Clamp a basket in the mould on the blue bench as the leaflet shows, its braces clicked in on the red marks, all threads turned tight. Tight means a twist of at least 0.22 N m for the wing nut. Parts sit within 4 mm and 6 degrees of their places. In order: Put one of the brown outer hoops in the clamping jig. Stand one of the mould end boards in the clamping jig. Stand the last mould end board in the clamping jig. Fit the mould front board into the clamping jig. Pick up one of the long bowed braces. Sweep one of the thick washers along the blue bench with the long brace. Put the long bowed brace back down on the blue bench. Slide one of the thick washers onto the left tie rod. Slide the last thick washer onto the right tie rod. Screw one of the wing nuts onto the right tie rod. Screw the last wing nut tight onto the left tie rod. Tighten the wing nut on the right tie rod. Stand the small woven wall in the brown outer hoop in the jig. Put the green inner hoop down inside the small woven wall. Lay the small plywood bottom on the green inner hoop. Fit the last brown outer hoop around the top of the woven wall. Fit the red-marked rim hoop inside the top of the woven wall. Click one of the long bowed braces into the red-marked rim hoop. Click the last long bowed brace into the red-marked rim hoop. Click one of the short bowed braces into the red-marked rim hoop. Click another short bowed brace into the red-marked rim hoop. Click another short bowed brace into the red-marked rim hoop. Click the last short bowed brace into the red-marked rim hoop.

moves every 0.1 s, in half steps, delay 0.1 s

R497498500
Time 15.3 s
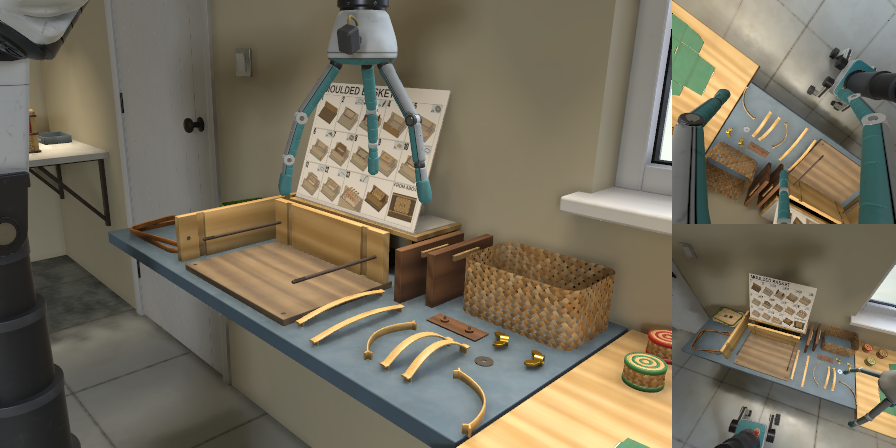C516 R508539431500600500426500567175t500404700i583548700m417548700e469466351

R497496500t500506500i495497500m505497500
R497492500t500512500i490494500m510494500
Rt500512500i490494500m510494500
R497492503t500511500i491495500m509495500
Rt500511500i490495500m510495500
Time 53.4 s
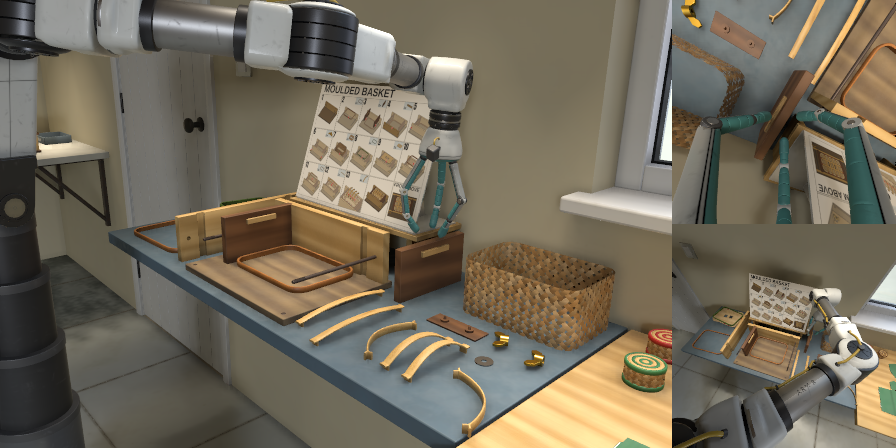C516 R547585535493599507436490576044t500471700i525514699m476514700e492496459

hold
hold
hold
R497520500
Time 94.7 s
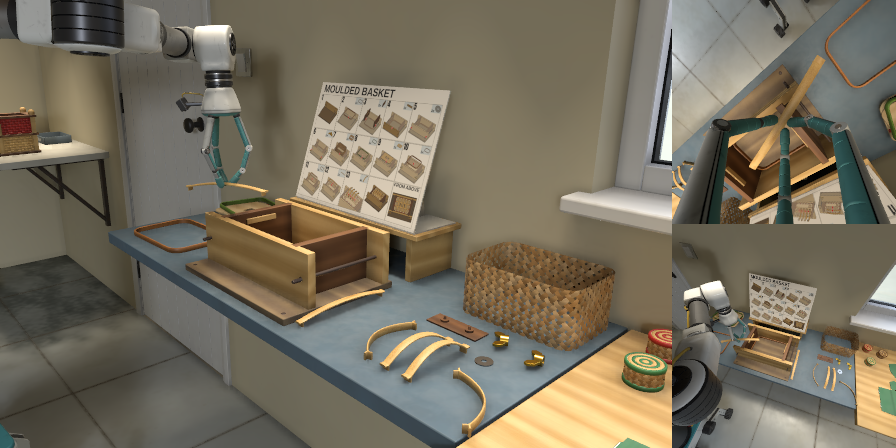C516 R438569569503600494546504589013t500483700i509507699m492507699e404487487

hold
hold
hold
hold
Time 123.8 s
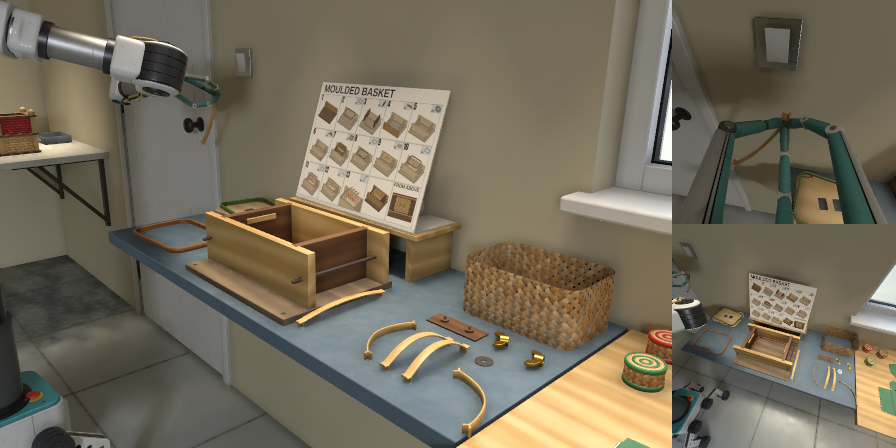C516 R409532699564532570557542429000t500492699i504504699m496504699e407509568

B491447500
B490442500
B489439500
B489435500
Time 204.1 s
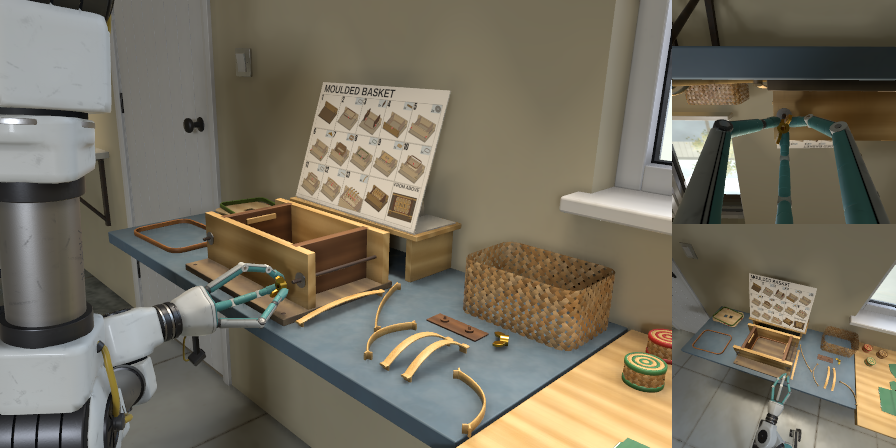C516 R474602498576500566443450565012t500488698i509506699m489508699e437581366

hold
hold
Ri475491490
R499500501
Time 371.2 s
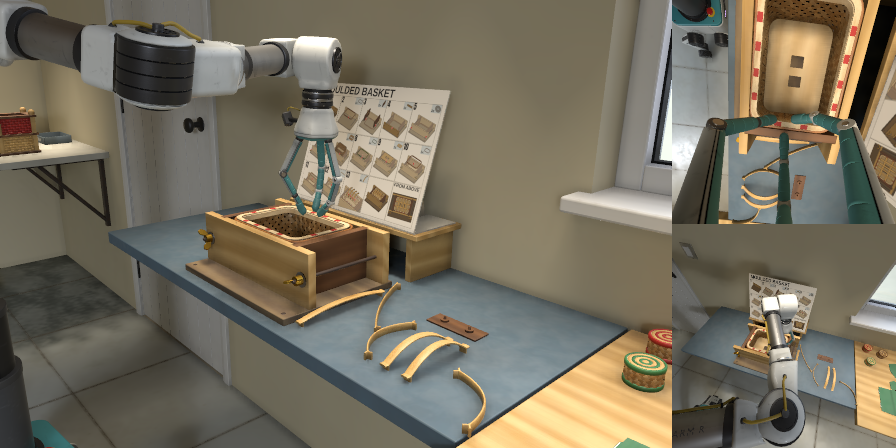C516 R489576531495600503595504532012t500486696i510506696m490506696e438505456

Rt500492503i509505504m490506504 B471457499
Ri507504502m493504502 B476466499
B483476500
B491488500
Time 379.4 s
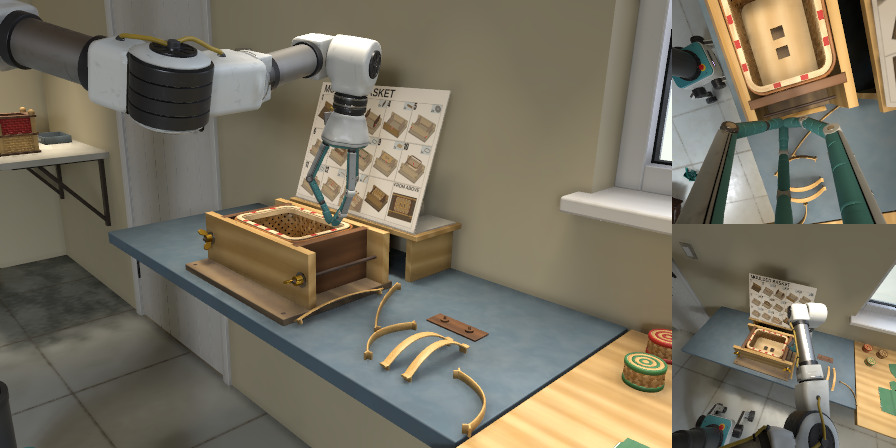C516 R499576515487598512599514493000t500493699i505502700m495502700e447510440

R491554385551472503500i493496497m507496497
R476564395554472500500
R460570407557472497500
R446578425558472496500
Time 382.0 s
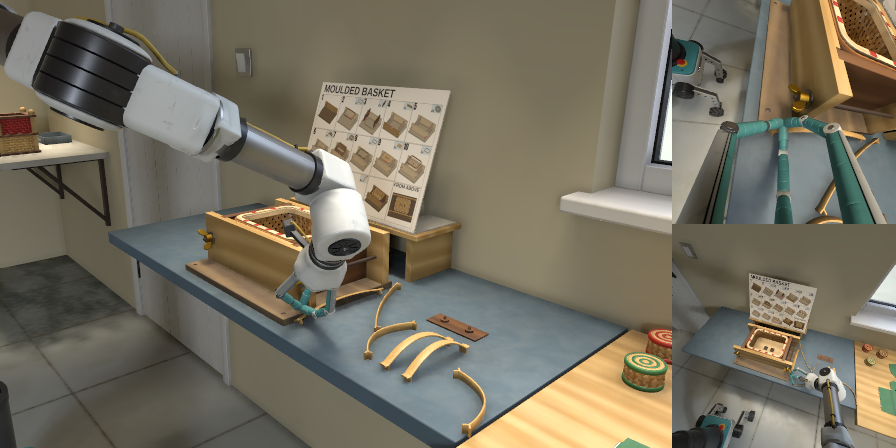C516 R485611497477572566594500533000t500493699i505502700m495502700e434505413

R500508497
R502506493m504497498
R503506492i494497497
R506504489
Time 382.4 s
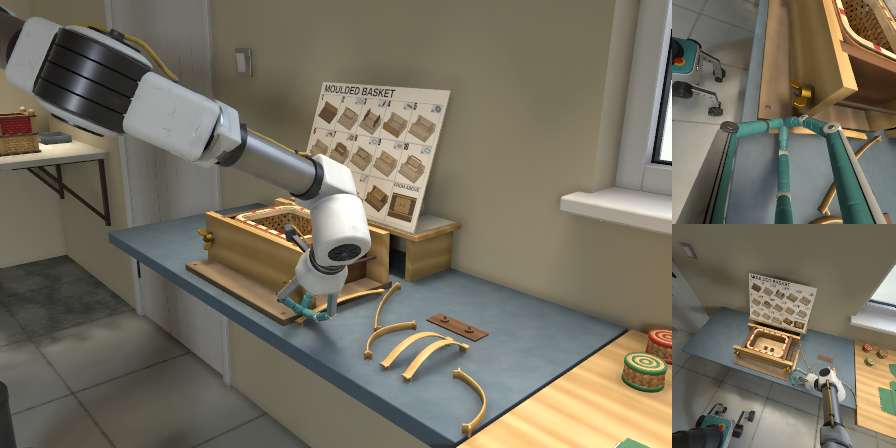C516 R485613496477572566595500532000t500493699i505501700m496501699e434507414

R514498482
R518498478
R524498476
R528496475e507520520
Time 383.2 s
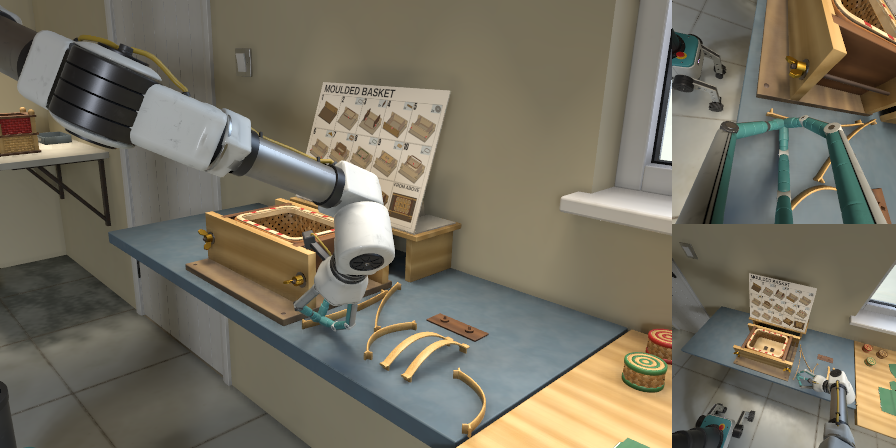C516 R494614489477572566595501532000t500496698i504502699m497502699e436510417

hold
Rt500543474i441467451m555464452
Rt500510496i479500490m504482495
R496496501t500469521i525528526m454513534
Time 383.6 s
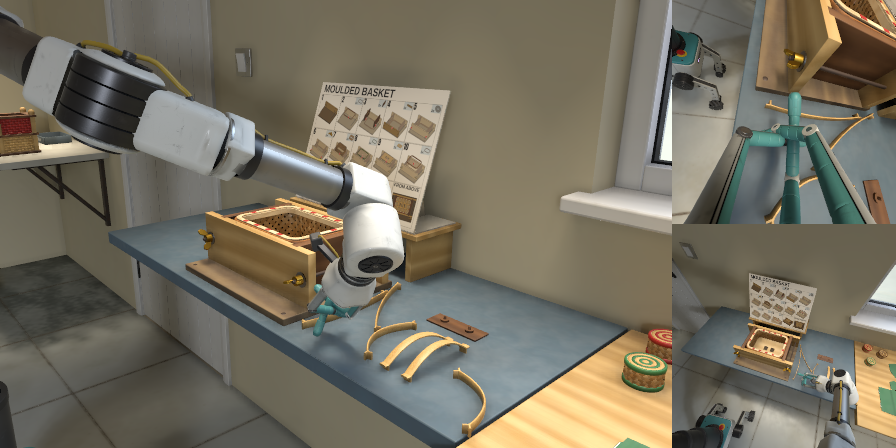C516 R496613487477572566595501532071t500532676i471469671m550485663e436512419

Rt500464522i531532527m448516535
Rt500469517
hold
hold
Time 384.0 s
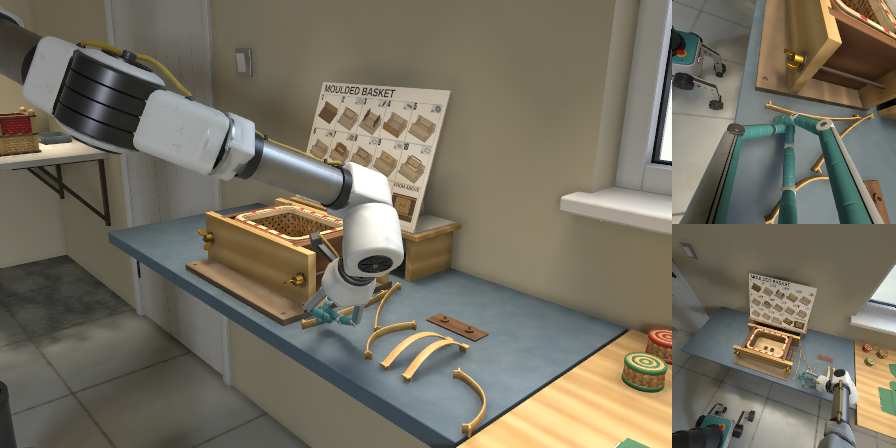C516 R496613487477572566595501532009t500505696i502487696m515502693e436512418

hold
R497490500t500492503i505508503m484503506
R497482500t500487503i509511503m479506506
R499466493t500479503i516515503m472510506
R499454487t500477503i517517503m470511505
R498460489t500485501i507516501m481504502
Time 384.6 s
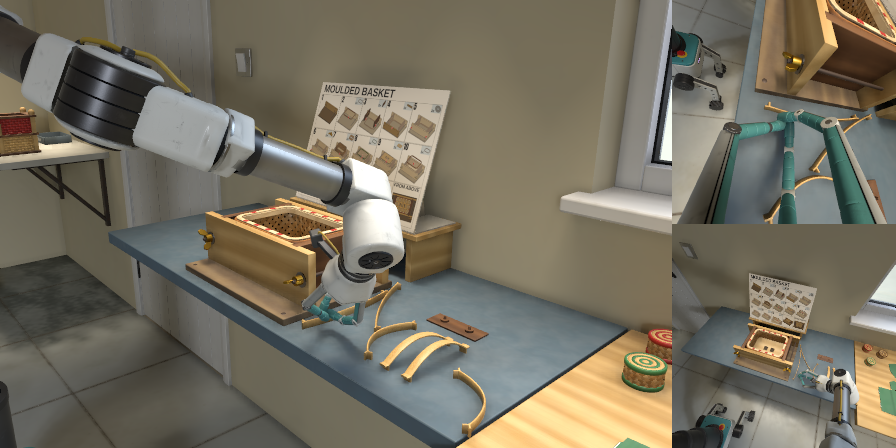C516 R496612487477572566595501532003t500498698i509490698m508505696e436511418

Rt500494500i502510500m491500500
R496490498
Rm500499500
hold
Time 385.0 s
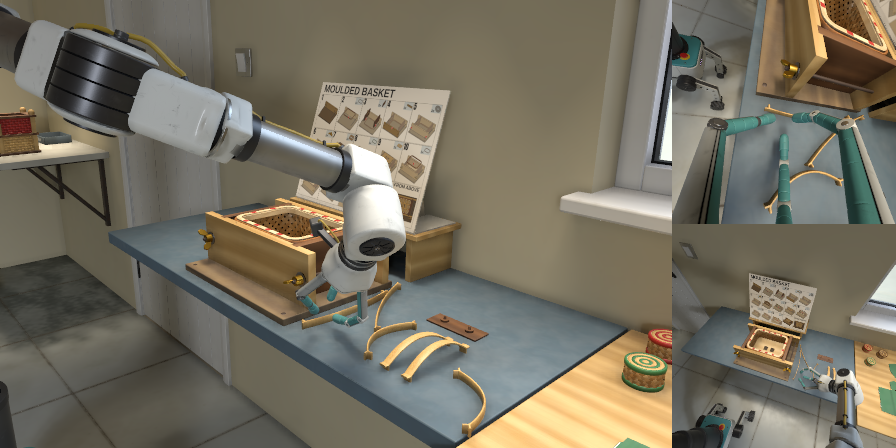C516 R496607486477572566595500532030t500478700i519510700m481511700e436507416

hold
R518492517476514503500t500504500i496498500m504498500
R539490535454526506500t500511497i487493496m513493496
R563486567436538506500t500502500i499499500m502499500
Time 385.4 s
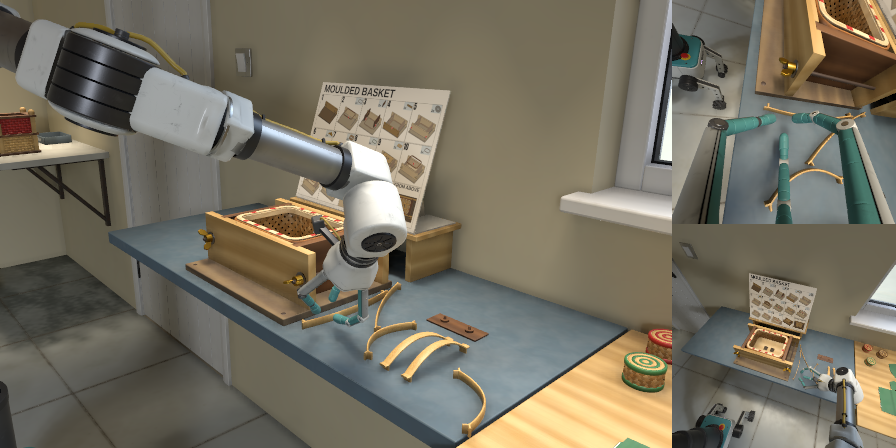C516 R497607486477574564595502531028t500479700i518510699m482510700e436507416

R573486593432544502500t500506498i493496498m507496498
R577488611431550498500t500497501i505503502m495503502
R577490616431552492500t500498501
R571504609433554488500
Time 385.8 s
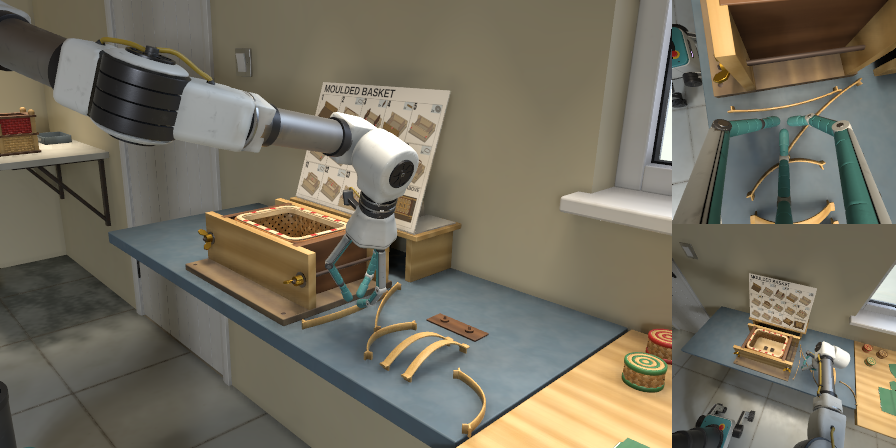C516 R511607499488594532599513501015t500485698i512507698m488507699e441511428

R560516594438550485500
R538514563455536486500
R517506531
hold
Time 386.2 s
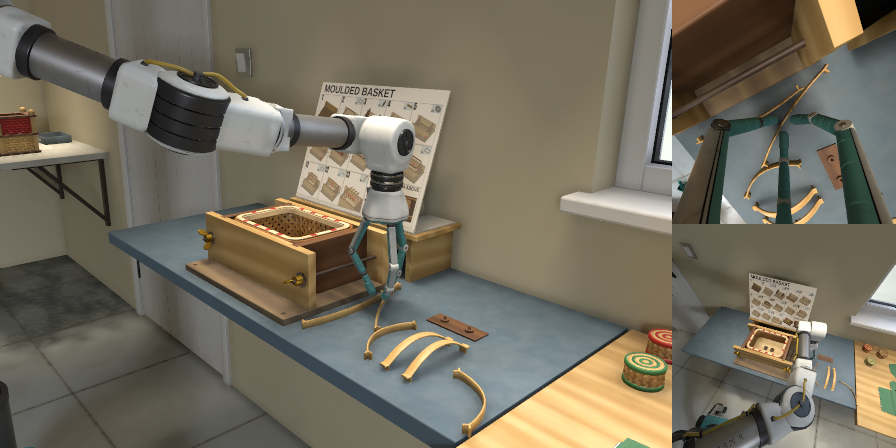C516 R522610512499600502596502473022t500483700i515509699m485509699e447519457

hold
hold
hold
hold
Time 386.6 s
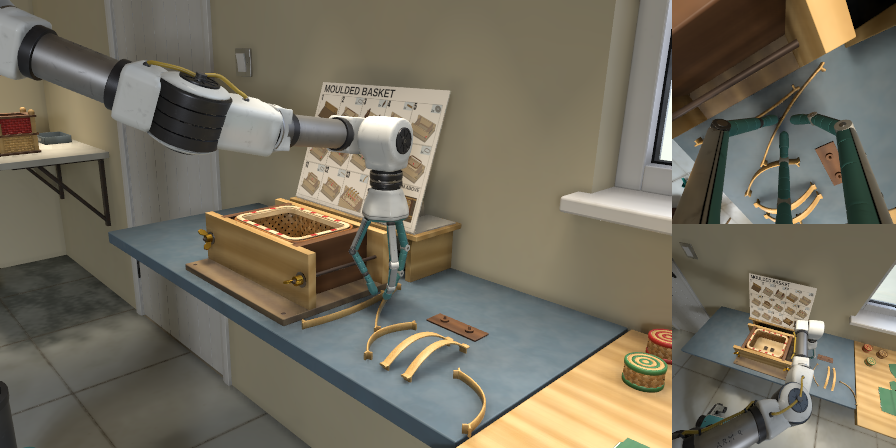C516 R522610512500600500596500471022t500483700i515509699m485509699e447520459

hold
R495498497
Re501494504
hold
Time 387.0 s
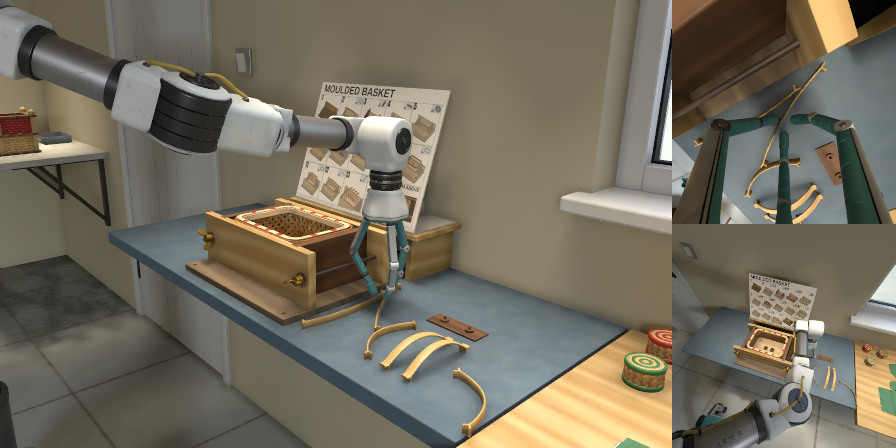C516 R522610512500600500596500471022t500483700i515509699m485509699e447520459

hold
hold
hold
R496520501500498500500
R496540501500496500500
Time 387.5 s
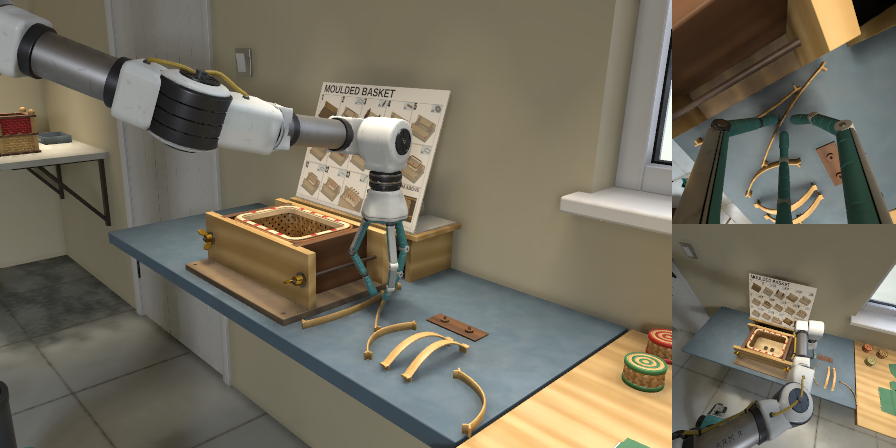C516 R522610512500600500596500471022t500483700i515509699m485509699e447519459

R496540501
hold
R497504500499498499500
hold
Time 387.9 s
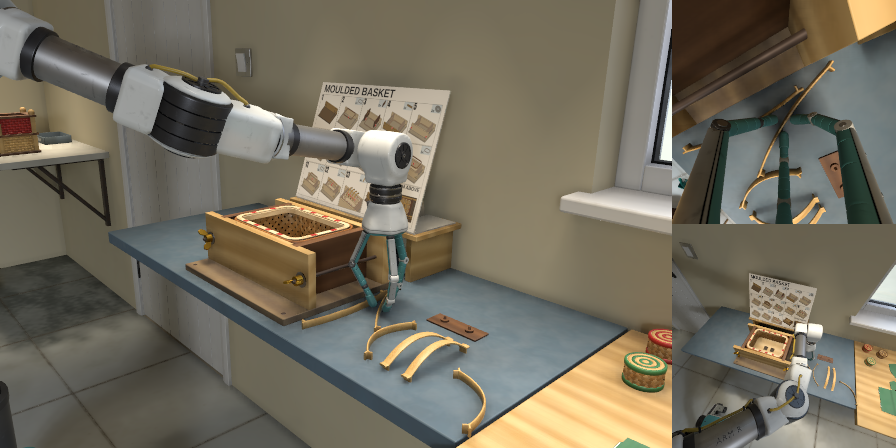C516 R522616512500600500596500473022t500483700i515509699m485509699e447521462

hold
hold
hold
hold
R497494500
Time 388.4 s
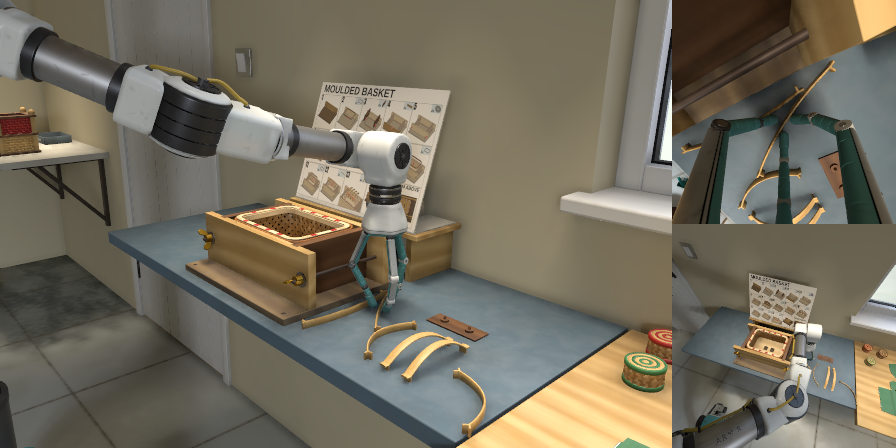C516 R522617512500600500596500474022t500483700i515509699m485509699e447521462

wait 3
Rt500503500i498499500m502499500
Rt500505500i496498500m504498500
Rt500506500
Rt500506500i496498500m504497500
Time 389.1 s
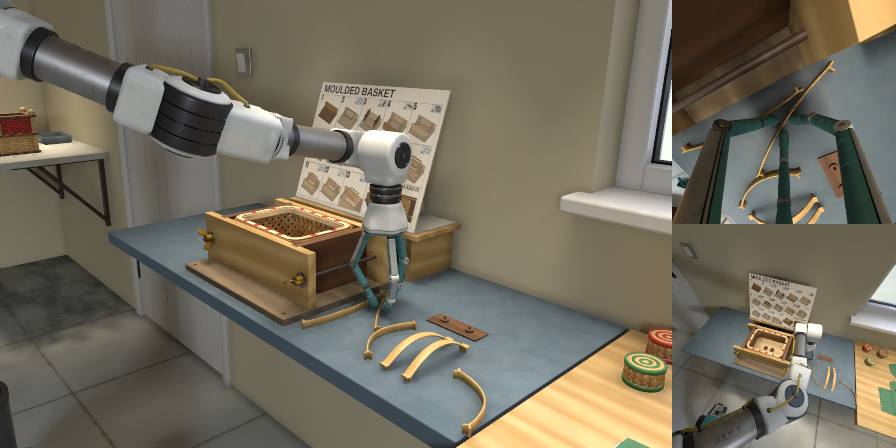C516 R522616512500600500596500474017t500485700i513508699m487508699e447521462

Rt500505500i496498500m504497500
Rt500506500i497498500m504497500
Rt500501500i496497500m504497500
Ri496497500m505497500
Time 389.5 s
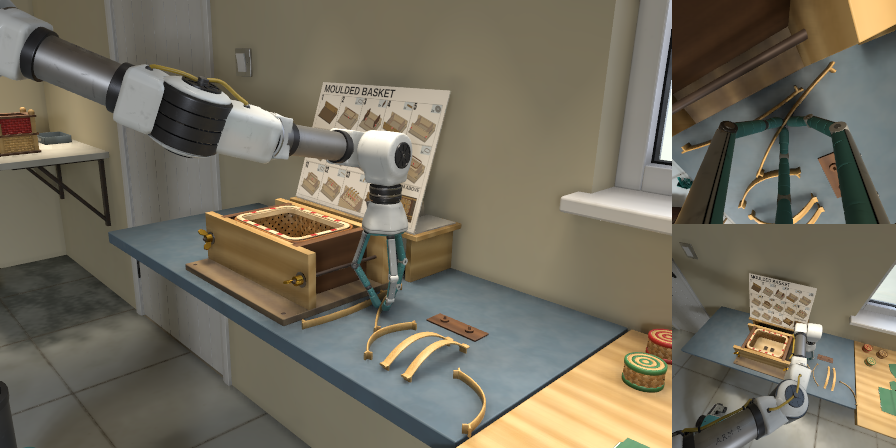C516 R522616512500600500596500474007t500491700i509506699m491506700e447521462

Rm505496500
Ri496497500m505496499
Rt500504498i498498499m503498498
Rt500508497i493495497m507495496
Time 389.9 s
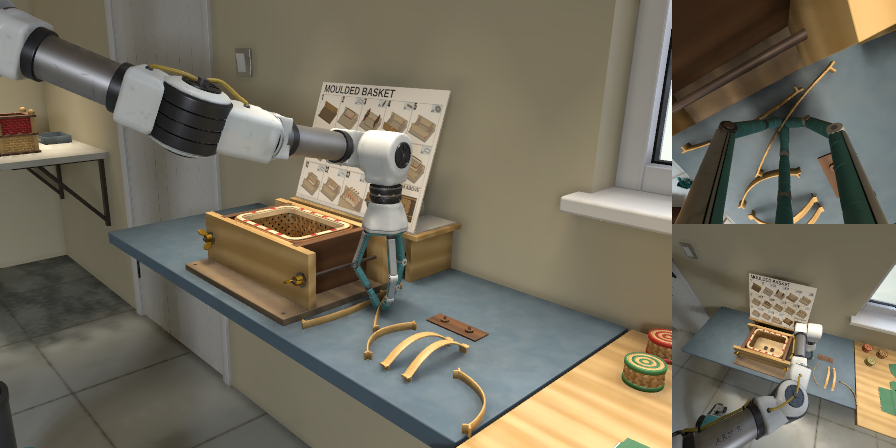C516 R522616512500600500596500474003t500490700i506505700m495504701e447521462

Rt500511496i490493495m511493495
Ri490493495
hold
hold
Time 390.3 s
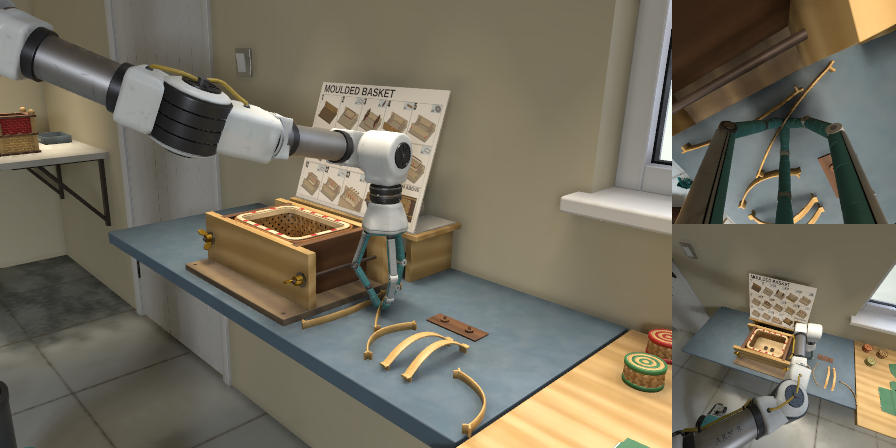C516 R522616512500600500596500474001t500491700i505504699m496504699e447521462

R496480501
R497460500
R499428493
R502404485
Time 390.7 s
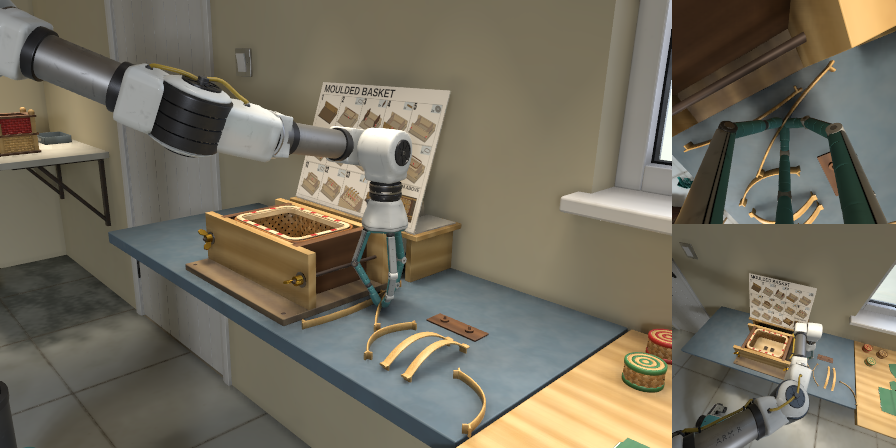C516 R522614513500600500596500474001t500491700i505504699m496504700e447520461

R505380479
R508366479
R511356485500494500500e515444484
R512356492500482500500
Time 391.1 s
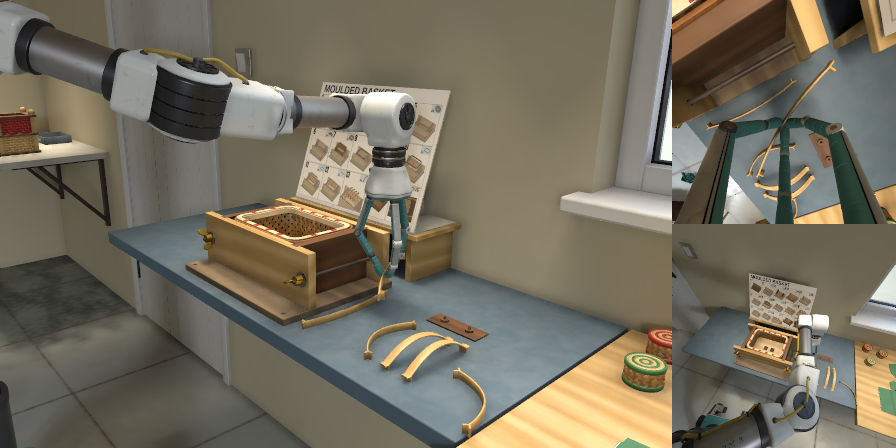C516 R524596510501600500596499474001t500491700i505504699m496504700e449514455

R513356502500454500500
R512362513499426501500
R513374523499404501500
R509390535499392501500
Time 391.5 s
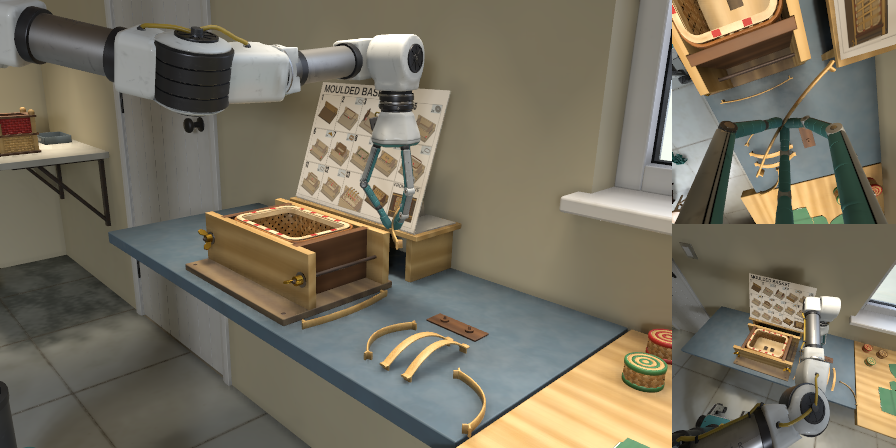C516 R526575509501600500599499489001t500491700i505504699m496504700e451504454

R505414541499384501500
R502432544500382500500e507460553
R495452542500384497500
R489464539503388492500
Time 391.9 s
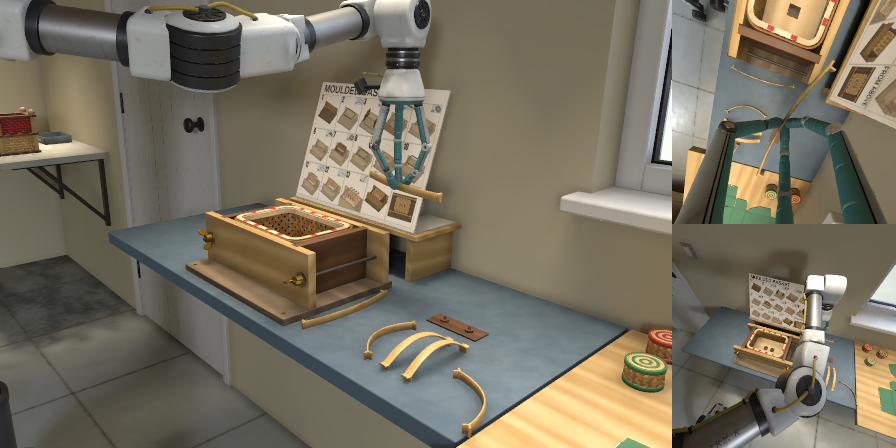C516 R528557516500600500582500558001t500491700i505504699m496504700e453497463

R480478531510398478500
R476488521517410466500
R468494512522420453500
R464498508521424449500
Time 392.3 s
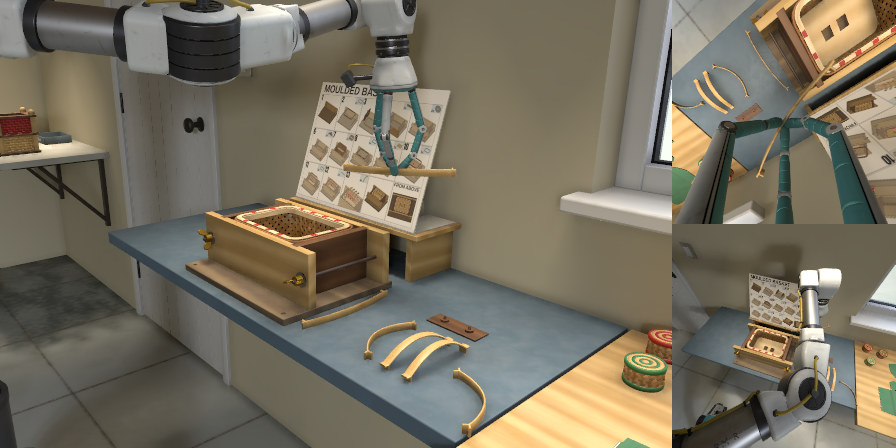C516 R527552523509599506533491594001t500491700i505504699m496504700e453496456

R458502510519426446500
R456506510515428441500
R450510510509430438500
R444514507506434435500
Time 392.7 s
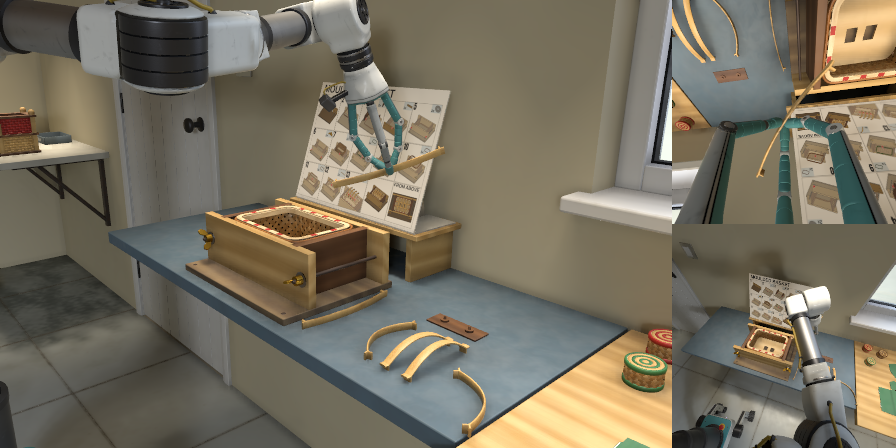C516 R524553525533591526484478596001t500491700i505504699m496504700e446497431

R440518505501436432500
R439520507498440429500
R437520508495448432500
R439520507494456436500
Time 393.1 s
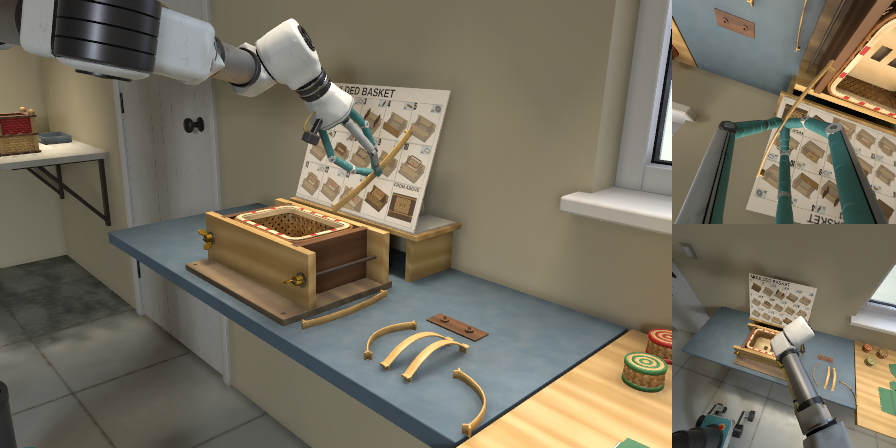C516 R518554527551575541447489584001t500491700i505504699m496504700e437492414

R444518507496464447500
R461512505498476467500
R481504503499488484500
R494498503
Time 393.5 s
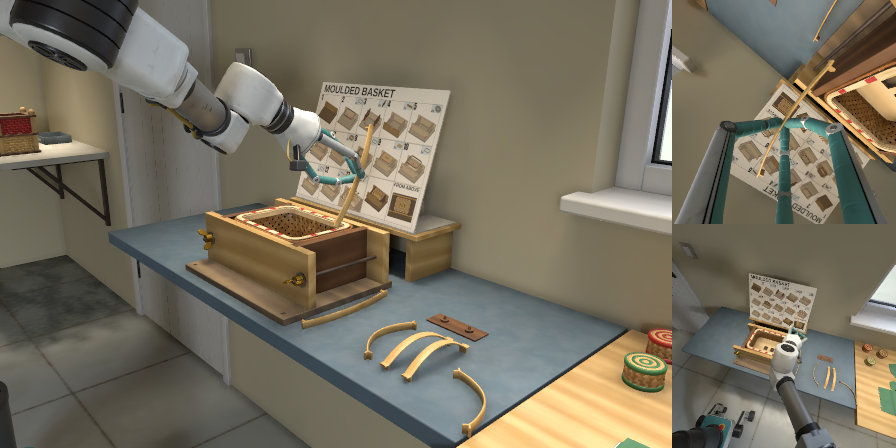C516 R508557529563556554428516568001t500491700i505504699m496504700e433489408

hold
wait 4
R499496501
hold
R499496501
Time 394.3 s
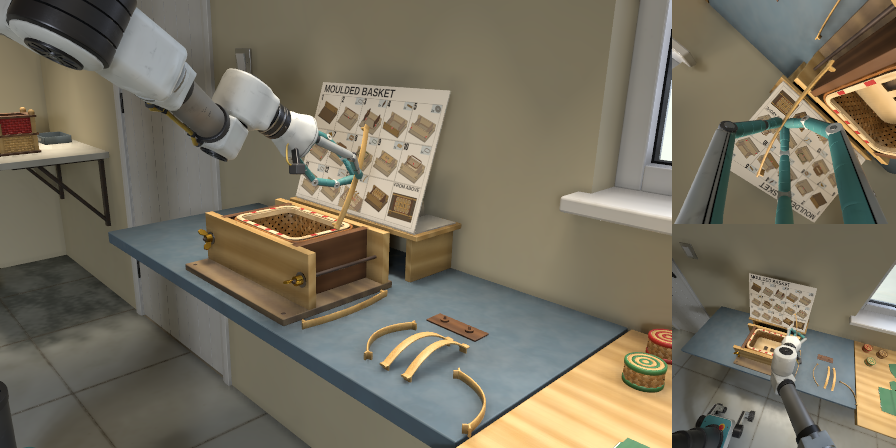C516 R508557529563554555427517566001t500491700i505504699m496504700e433489408

hold
hold
R480506502497492479500
R460514503492482459500
R440528502488474438500
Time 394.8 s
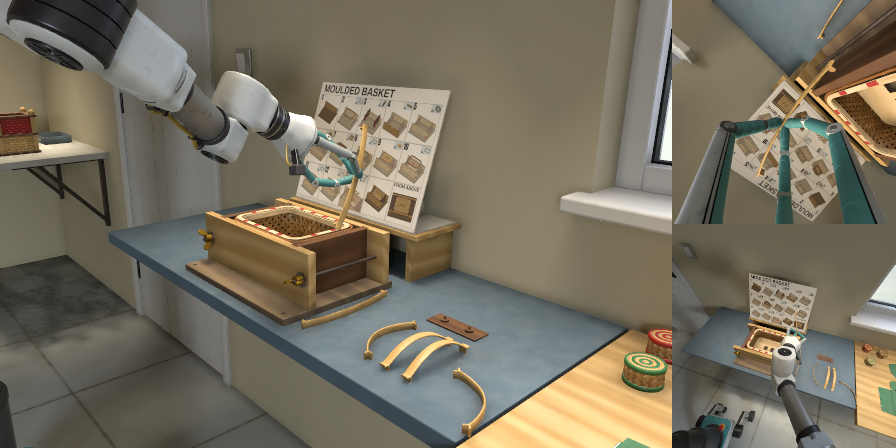C516 R508557529564553556427519566001t500491700i505504699m496504700e433489408

R427532506484472425500
R417538510482474417500
R409540515481478413500
R403542517477482411500
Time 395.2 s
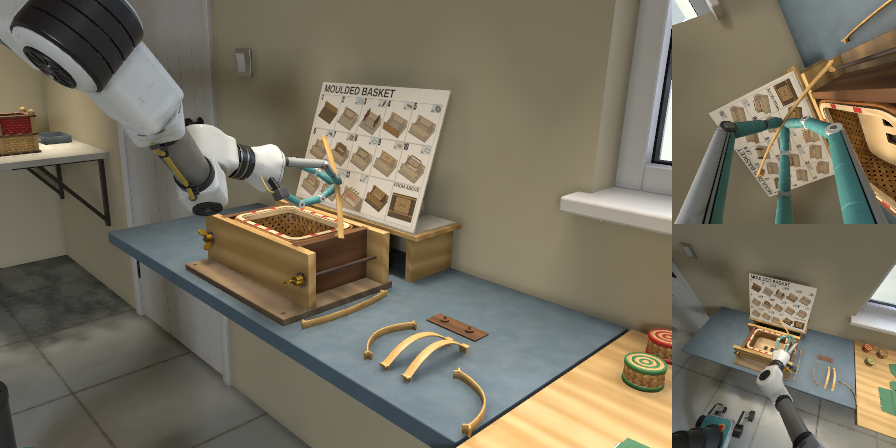C516 R496562530573527562436558550001t500491700i505504699m496504700e434494409

R393546518467486412500e509596546
R384550521455490417500e506594548
R377552524442494423500
R374554527438498434500
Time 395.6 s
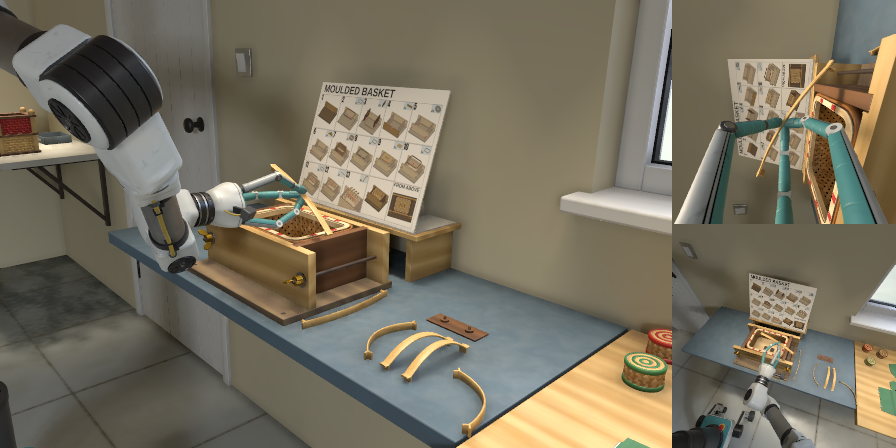C516 R479569533575502566471591529001t500491700i505504699m496504700e435510416

R372558528447500450500
R388552525465500467500
R425534516481500482500
hold
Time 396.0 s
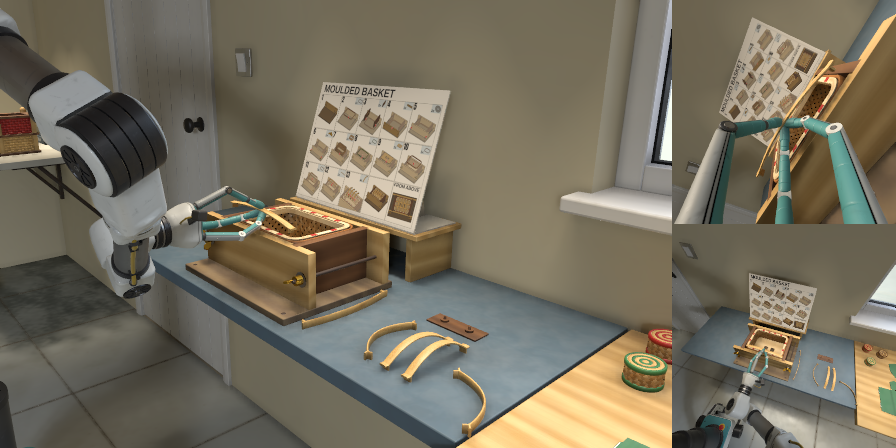C516 R459579538575500566498600502001t500491700i505504699m496504700e433525424

hold
hold
hold
hold
R497510503500498500500
